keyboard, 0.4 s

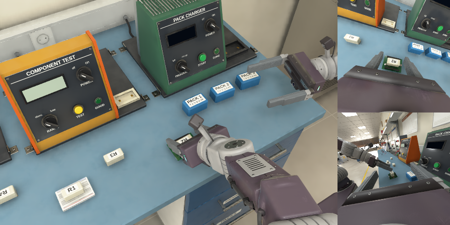R 243 643 601, -96 7 -28, -28 -4 96, 110. L 41 723 495, -35 66 66, 86 -6 51, 70. Camera 793, 0 78 62, 100 0 0

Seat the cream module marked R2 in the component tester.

L> d5 w2
